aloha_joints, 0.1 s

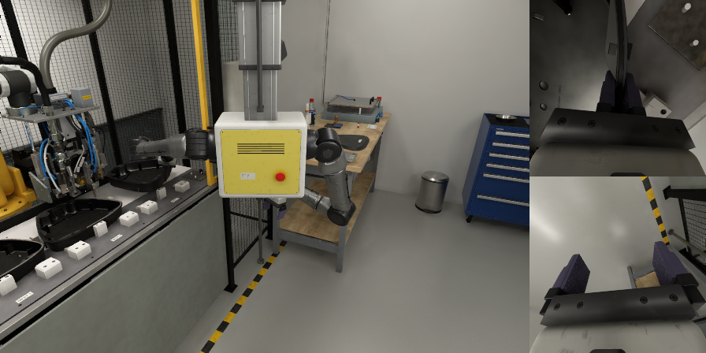R joints 14 21 -54 118 29 -101 110, 309 -44 11, 0 14 -99, 73 67 9, 94. L joints 65 59 -84 65 -115 44 18, 633 569 110, 49 18 -85, 6 -98 -18, 12. Torso joints 442. Base. Camera -1093 -39 837, 91 2 -41, 2 -100 -1
[1.142, 1.035, -1.463, 1.141, -2.005, 0.771, 0.310, 0.12, 0.253, 0.361, -0.950, 2.058, 0.509, -1.757, 1.915, 1.00, 0.442, 0.000, 0.000, 0.000]

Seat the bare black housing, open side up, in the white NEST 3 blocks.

[1.115, 1.129, -1.466, 1.260, -1.952, 0.720, 0.160, 0.00, 0.253, 0.359, -0.951, 2.056, 0.507, -1.757, 1.915, 1.00, 0.442, 0.000, 0.000, 0.000]
